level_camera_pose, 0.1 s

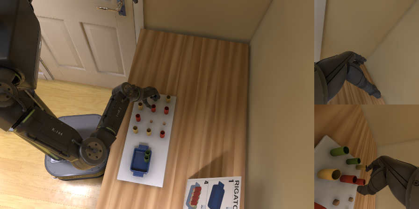R 8 1072 509, 43 85 -29, 60 -3 80, 30, tips 12 10 104, 13 69 105, 5 37 62, -8 33 56, -18 33 50. L -35 636 703, 79 34 -50, -46 -19 -87, 81, tips 13 10 103, 18 -89 104, 3 -89 105, -11 -90 102, -24 -88 86. Camera 1165, 2 91 42, 100 -2 0
R502768377543585471560497580030t500500500i500500500m500500500r500500500l500500500 L491659426579534450454481413081t500500500i500500500m500500500r500500500l500500500

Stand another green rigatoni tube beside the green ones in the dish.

R503771388547585477549497587030r500501500
